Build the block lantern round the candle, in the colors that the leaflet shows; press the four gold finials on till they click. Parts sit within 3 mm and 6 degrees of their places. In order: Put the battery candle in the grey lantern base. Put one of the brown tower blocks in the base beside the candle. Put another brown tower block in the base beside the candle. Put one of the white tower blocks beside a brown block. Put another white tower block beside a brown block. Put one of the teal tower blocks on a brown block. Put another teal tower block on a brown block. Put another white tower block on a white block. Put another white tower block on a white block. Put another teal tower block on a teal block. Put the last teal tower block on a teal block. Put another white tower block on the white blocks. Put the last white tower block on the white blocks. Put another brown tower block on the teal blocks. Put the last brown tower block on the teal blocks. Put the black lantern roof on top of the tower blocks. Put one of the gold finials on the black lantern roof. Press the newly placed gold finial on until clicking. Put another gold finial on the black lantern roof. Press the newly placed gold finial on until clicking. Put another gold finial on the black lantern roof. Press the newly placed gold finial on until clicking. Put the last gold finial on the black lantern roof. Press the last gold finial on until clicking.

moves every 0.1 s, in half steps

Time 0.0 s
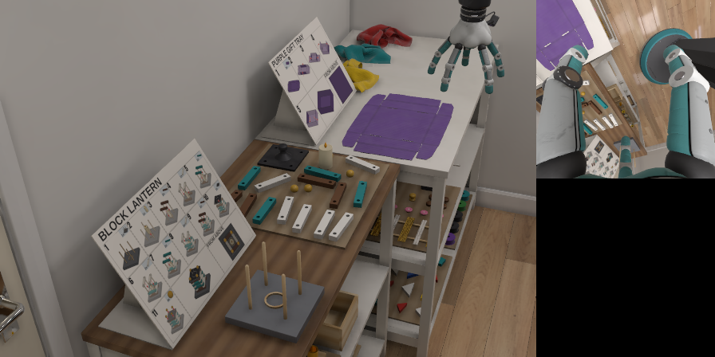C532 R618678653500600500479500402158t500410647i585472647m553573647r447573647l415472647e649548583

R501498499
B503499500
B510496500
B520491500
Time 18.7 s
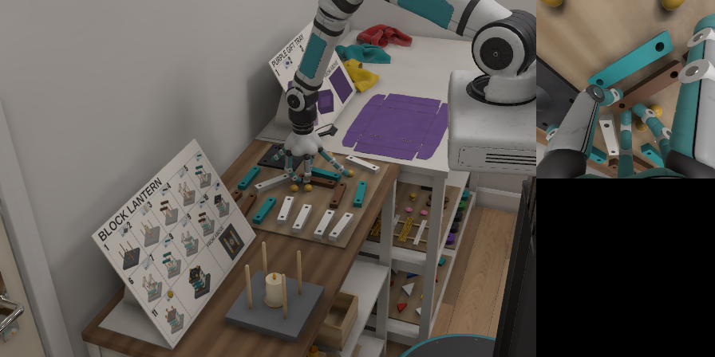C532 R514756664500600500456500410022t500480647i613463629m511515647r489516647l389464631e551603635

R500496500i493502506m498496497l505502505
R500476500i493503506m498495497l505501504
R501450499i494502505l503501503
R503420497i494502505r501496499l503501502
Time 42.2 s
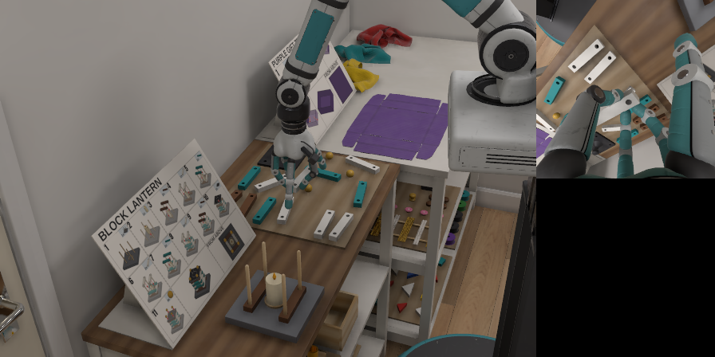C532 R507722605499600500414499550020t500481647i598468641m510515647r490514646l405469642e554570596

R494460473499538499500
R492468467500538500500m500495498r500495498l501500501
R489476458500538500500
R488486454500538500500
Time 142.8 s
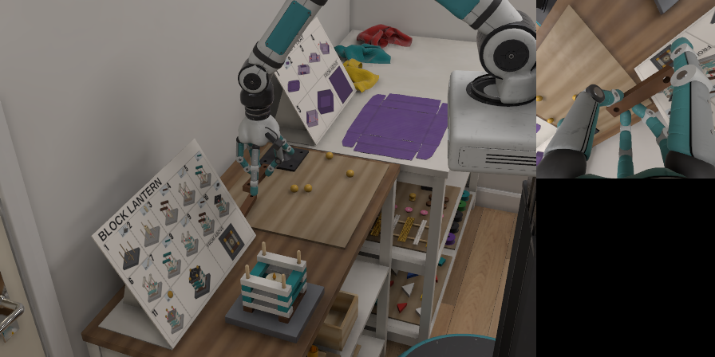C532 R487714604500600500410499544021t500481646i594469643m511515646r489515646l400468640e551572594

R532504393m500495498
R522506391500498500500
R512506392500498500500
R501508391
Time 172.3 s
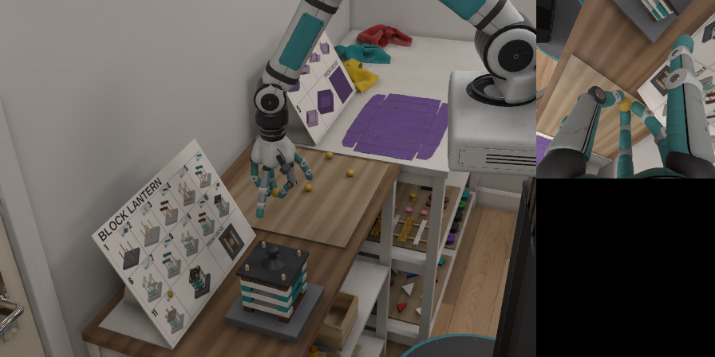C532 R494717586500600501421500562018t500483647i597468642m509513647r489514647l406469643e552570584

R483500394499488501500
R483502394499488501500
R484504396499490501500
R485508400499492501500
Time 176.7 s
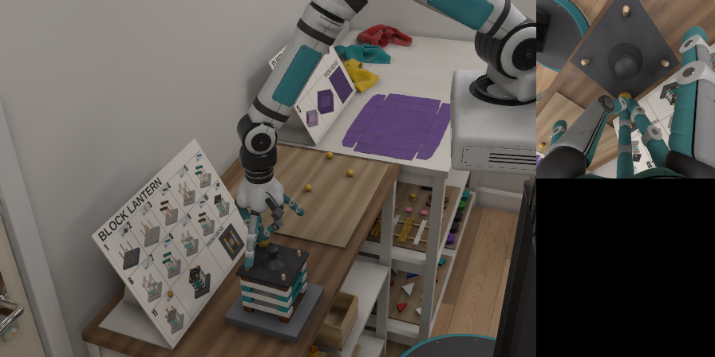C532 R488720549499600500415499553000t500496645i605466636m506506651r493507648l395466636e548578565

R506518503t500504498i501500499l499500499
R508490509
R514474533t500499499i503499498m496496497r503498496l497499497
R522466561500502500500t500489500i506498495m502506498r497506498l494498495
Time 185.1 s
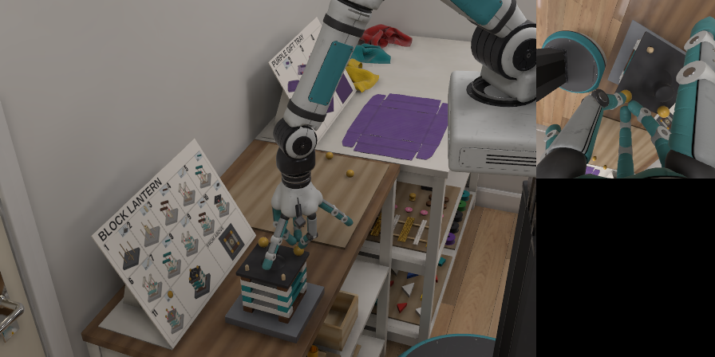C532 R507718541500600500438500579007t500488646i611464631m507509647r493509647l388464630e557569560

Rt500504501m495494502r504496500
R503500503t500505500m495495501r505494502
R503502503t500505500
R501504501t500504498m493493496r505495496
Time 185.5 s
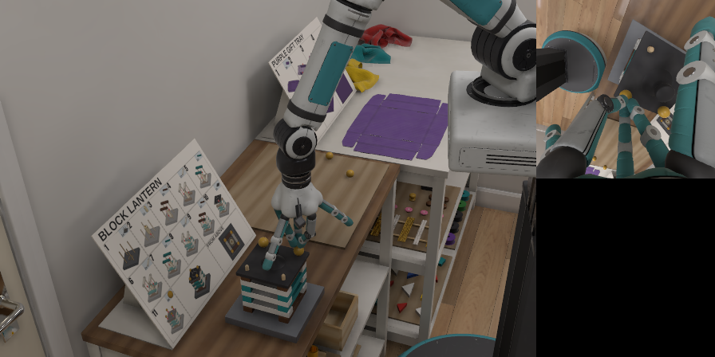C532 R507719541500600500438500579000t500493647i611464631m506506651r493507651l388464630e557569560

R503508500t500510494i499500501m490488493r510489492l504501503
R504512502t500505497i493502506m493493496r507494496l506502505
R504516502t500504498i494502505r507495497l506502505
R504522502t500506497i497501503m492493495r508494496l505502504
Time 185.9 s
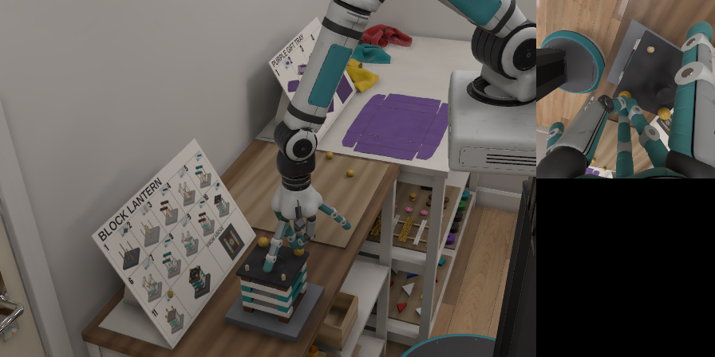C532 R507720541499600500439500579000t500494647i607465635m505504650r493504651l393465634e556570560

R506528500i501500499l504501503
R506536500i501500499l502501502
R507542502
R506548503i499500501l499500500
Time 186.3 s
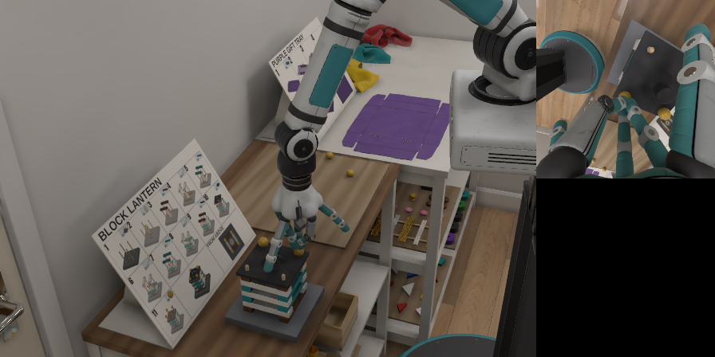C532 R507720541499600500438499579000t500494646i607466635m505504650r493505651l396466636e556570560

R506550503
R496502498500500500500
R494502500i502499498l497499497
hold
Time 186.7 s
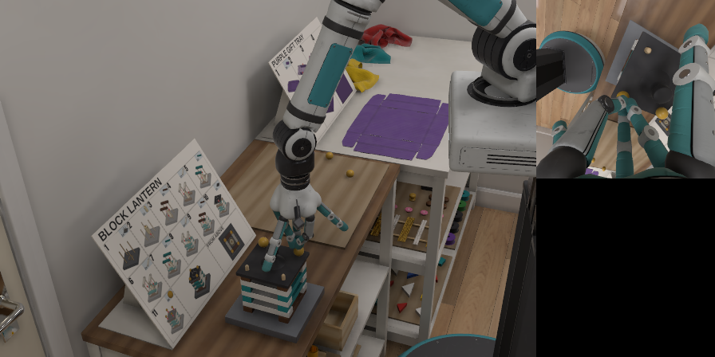C532 R506720541499600500438499579000t500493647i607465635m505503650r493504651l394466636e556570560

hold
hold
hold
R504502502
R504500502t500506496
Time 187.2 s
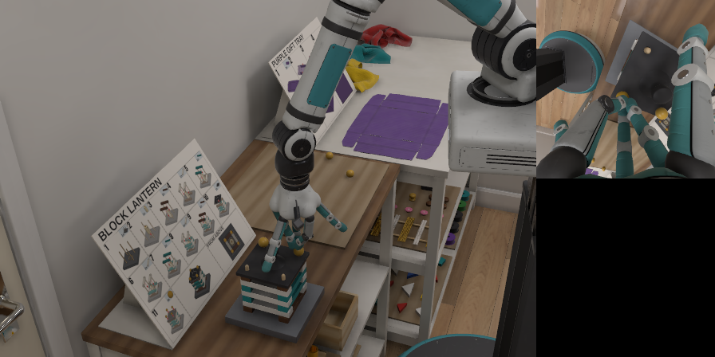C532 R506720541499600500438499579000t500493647i606465635m505503650r493504651l396466637e556570560

R503498503
R504492504
R507474510499500499500m493494496r508494495
R511464530500500497500i503499497r508495496l498499498
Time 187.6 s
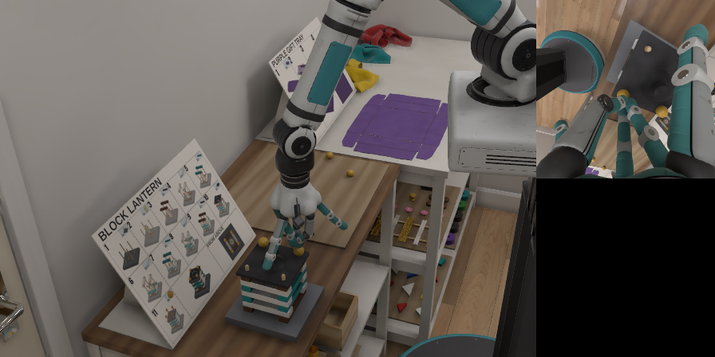C532 R506718542499600500438500579000t500493647i606465635m505503650r493504650l396466637e558568561

R522474566500502497500t500499499i504499497m498501499r503502498l494498495
R532492595500504500500t500489500i507498494m504509498r496511498
R536508605500506500500t500484500i506498494m508516498r493515498
R536516605500506500500i504499497m508515498l496499496
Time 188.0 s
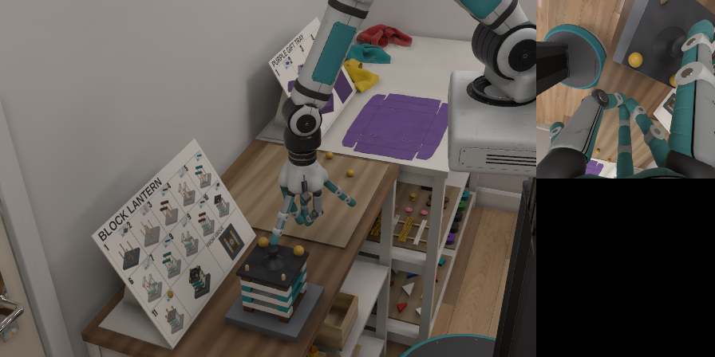C532 R512715559500600499440501580010t500485646i610464632m507507649r491510648l391465633e560563570

R535520604500508500500i503499497m508513499r495508498l496499496
R535522604501508501500m504505499
R536524605503506500500m501502499
R536524605501506499500
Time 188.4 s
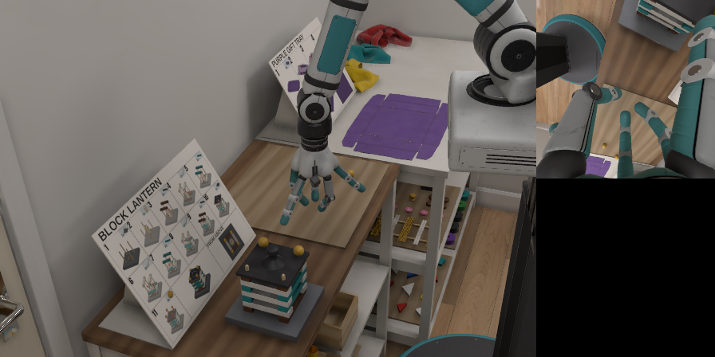C532 R519720581500600499445500583029t500477647i613463629m514518647r487518646l391465632e559564582

R535526604500508500500
R535526604501508501500
R536528602503506500500
R536530602501506499500
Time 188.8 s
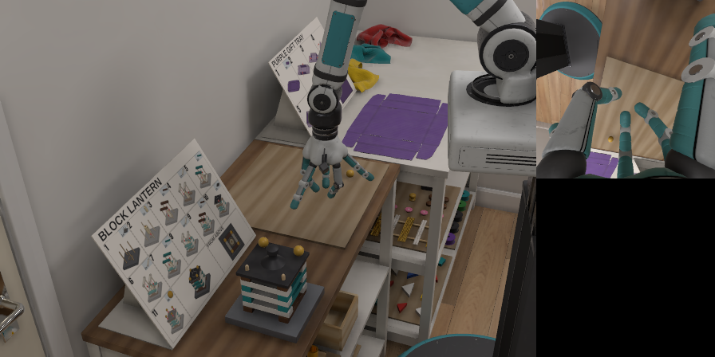C532 R526726603500600499449500586030t500477647i613463629m513518647r486518646l390465632e557567597

R533530602500506500500
R533530602500508500500
R536530602503508500500
R536530602503508500500
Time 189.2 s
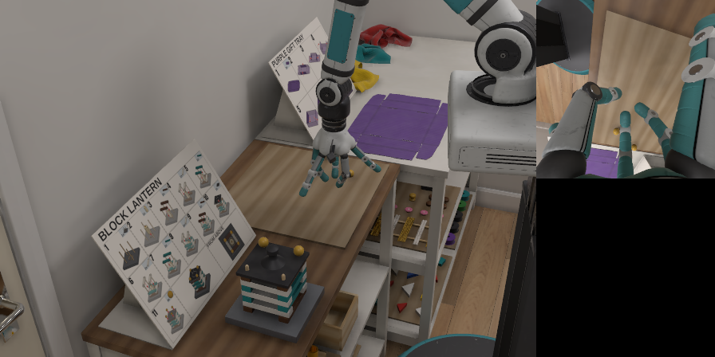C532 R533733625500600499454501589030t500477647i613463629m513519647r486518646l390465632e558572613

R535530601500506500500
R533530602500506500500
R533530602503506500500
R535530601503506500500
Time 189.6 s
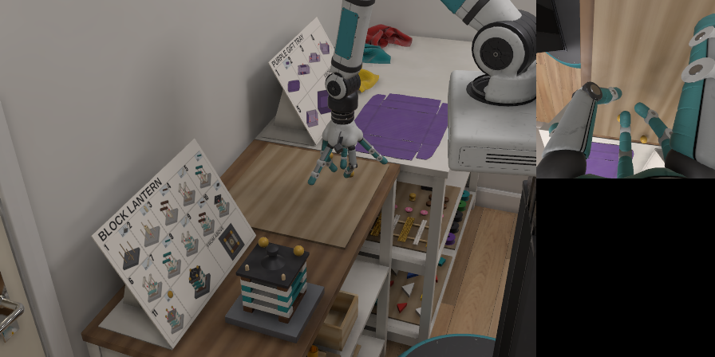C532 R540740647500600499458501591030t500477647i613463629m513519647r486518646l390465632e562579629

R533530599501506499500
R531528591
R525520572
R518512546501500501500
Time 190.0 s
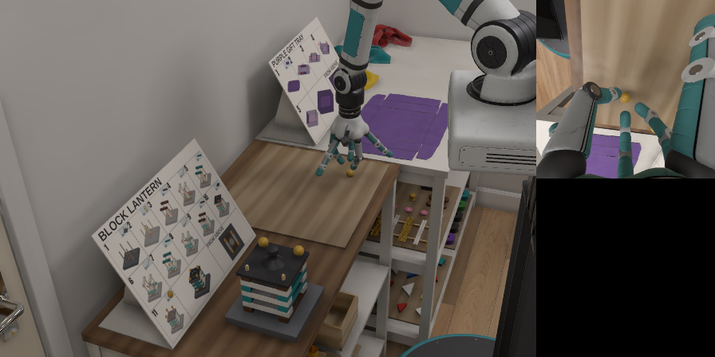C532 R546746666501600499460501592030t500477647i613463629m513519647r486518646l390465632e567587642

R507504520
R503500503
hold
hold
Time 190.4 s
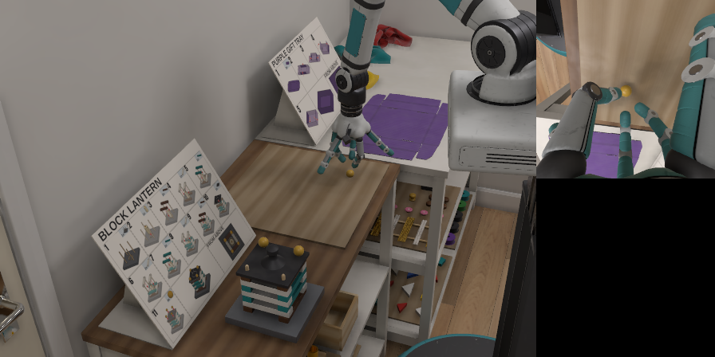C532 R547747669500600499460501592030t500477647i613463629m513519647r486518646l390465632e568588643

R501518499
R500538497t500502500m499498500r501500501
R500546497t500505500m497495500r503497501
R501538499r503497500
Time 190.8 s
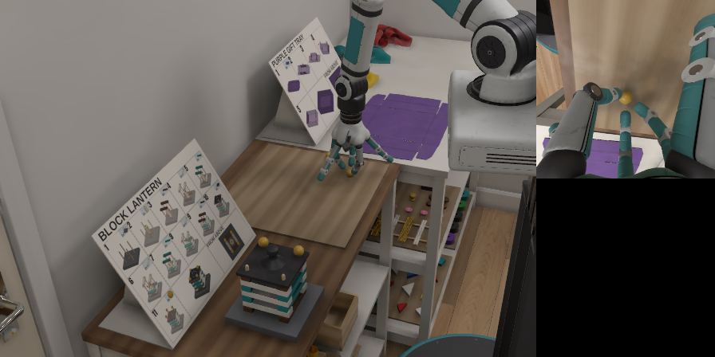C532 R547753669500600500460501592027t500479647i613463629m513517647r487518647l390465632e566593645

R503522497t500505500m496495500r503495500
Rt500505500r503495500
Rt500503498i498501501m498497498r502497498l498499498
Rt500504497i494502505m498496497r503497497l501500500
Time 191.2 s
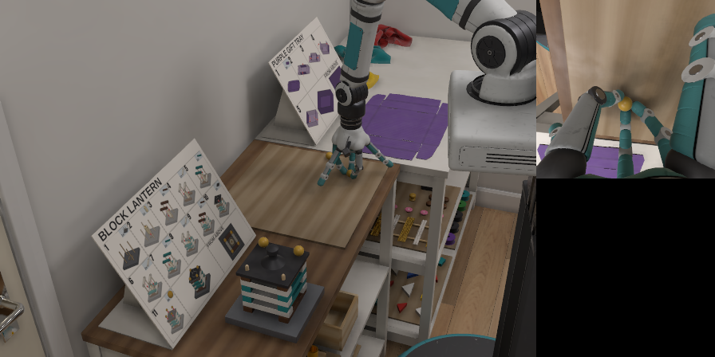C532 R547756668500600500460500592019t500482647i612464629m510514648r489515648l390465632e566596646

R501500499t500503497i494502505m498497497r502498497l502500502
Rm498498498l502501502
R501498499500502500500i495501504r501498499l501500501
Ri495502504
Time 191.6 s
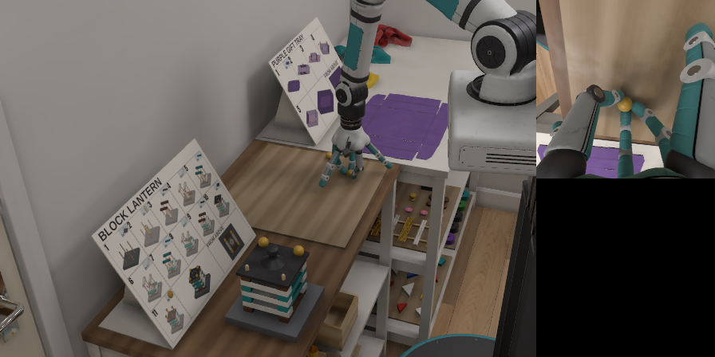C532 R547756668500600500461500592019t500482646i607465634m510514646r490515646l393465635e566596646

Ri495502504
Ri495502504l501501501
Ri495501503
R501494499i496501503r502497499l501501501
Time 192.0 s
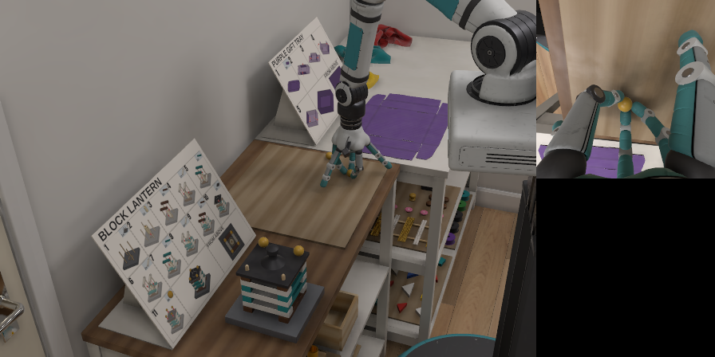C532 R547756668500600500461501592019t500482646i601467639m510514646r489515646l394466636e566596646

R501476499i497501502r502497498l501500501
R500452500i498501501m498497498
R500422500i498501501l501500501
R502400496l501500501
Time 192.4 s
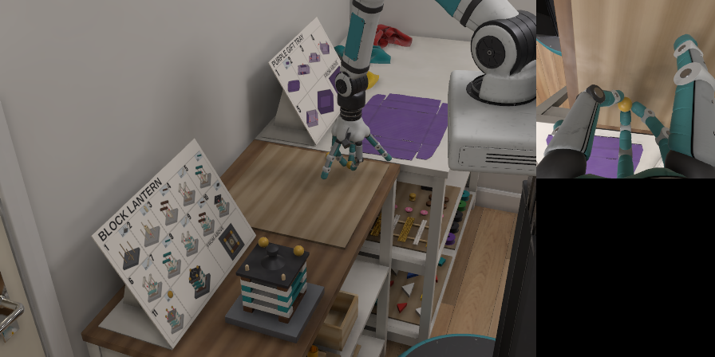C532 R547747669500600500461500592019t500482646i597469641m510514646r489514646l395466637e568588643

R499390490t500504498i499500501
R493390480t500505498i498500501r503497499l502500501
R482402459i497501501
R471418438i497501501l501500501
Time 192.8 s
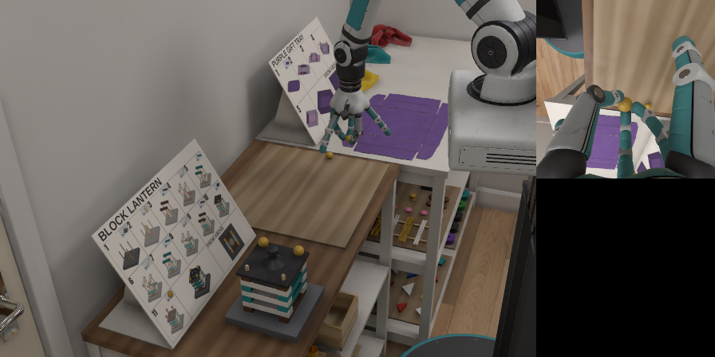C532 R545724664500600500461500592019t500483646i595469642m510514646r490515646l398466638e574570631

R462442419500500500500t500504498m498496498r502496498l503501502
R456464407
R455480400
R453490400l502501501
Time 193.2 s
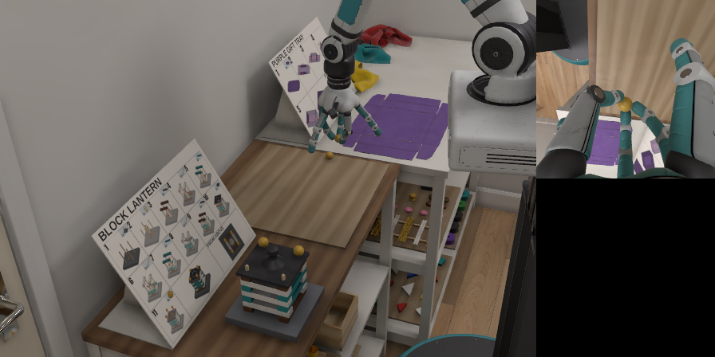C532 R535715645500600501461500592019t500483646i593470643m511513646r490514646l401467640e572562617

R453494400
R453494400m497497499l502501501
R454492399l503501502
R454494399
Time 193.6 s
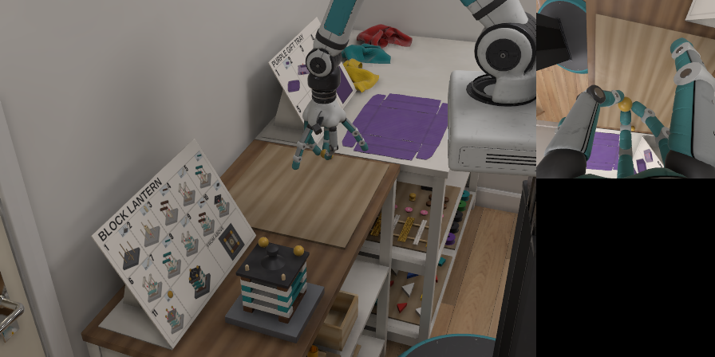C532 R525714624500600501461499592019t500483646i593470643m510514647r490514646l403468641e567560605

R453494400
R453494400
R454492401
R454492401
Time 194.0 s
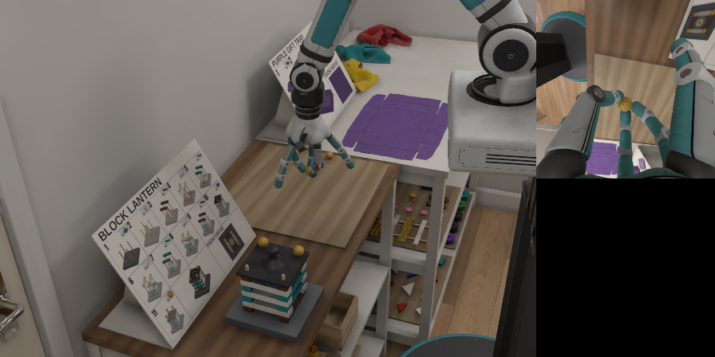C532 R514713602500600501461499592019t500482646i593470643m510513647r490514646l405469642e563561593

R452492403
R451494401
R453494400
R454494401
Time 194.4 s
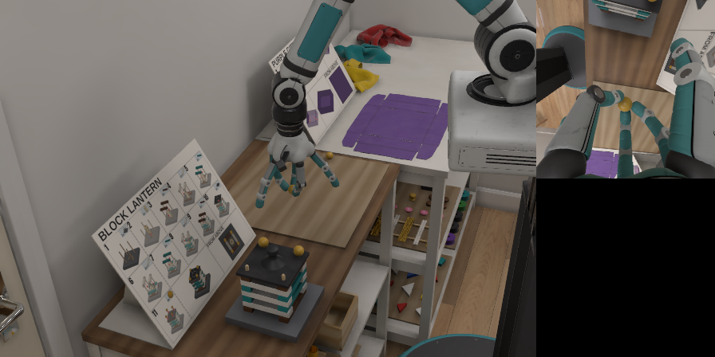C532 R504712580500600501461499592019t500482646i593470643m510513647r490514646l405469642e559563581

R455494403
R452494403
R454494401
R454494401
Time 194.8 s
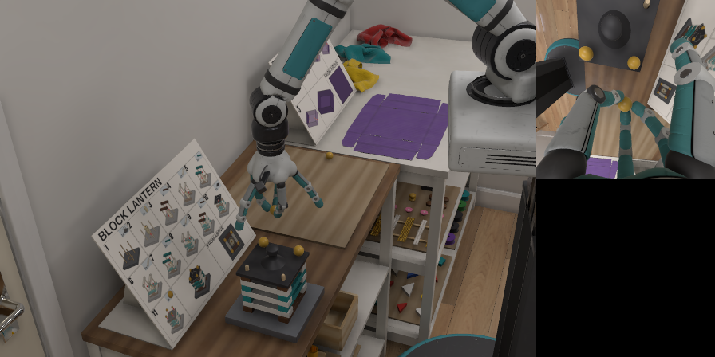C532 R493711559500600501461500592019t500482646i593470643m510513647r490514646l405469642e555568571

R454494401
R452498403
R456512407
R462528419
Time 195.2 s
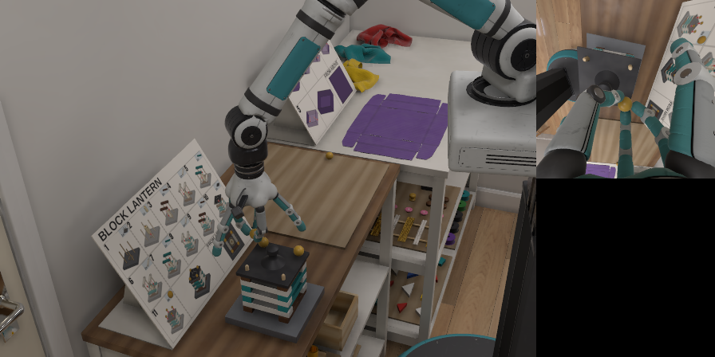C532 R483712538500600501461500592019t500482646i593470643m510513647r490514646l405469642e551576560

R477542448
R491544478
R499528496
hold
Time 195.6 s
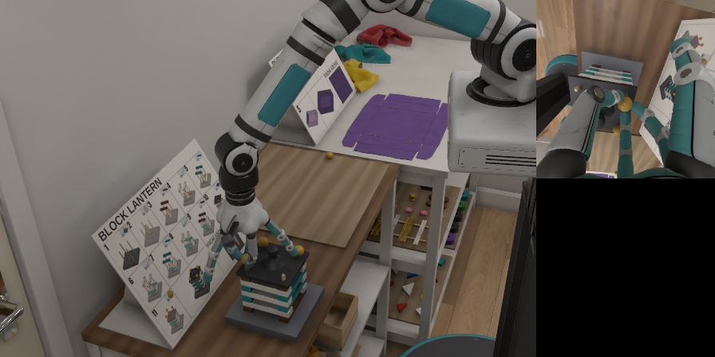C532 R479720530500600500461500592019t500482646i593470643m510513647r490514646l405469643e546585556

hold
hold
hold
R503498503
R503496506
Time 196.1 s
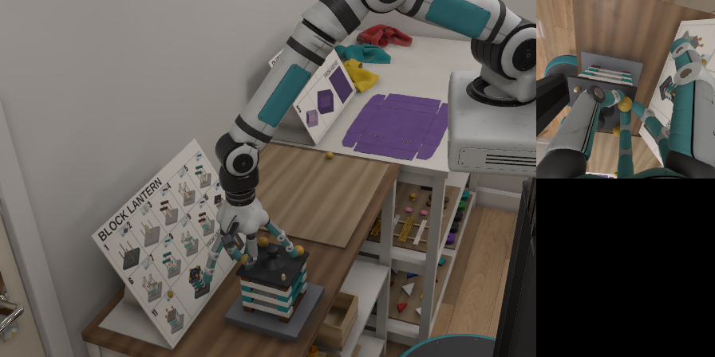C532 R479720530500600500461500592019t500482646i593470643m510513647r490514646l405469643e546585556

hold
hold
hold
R503506500
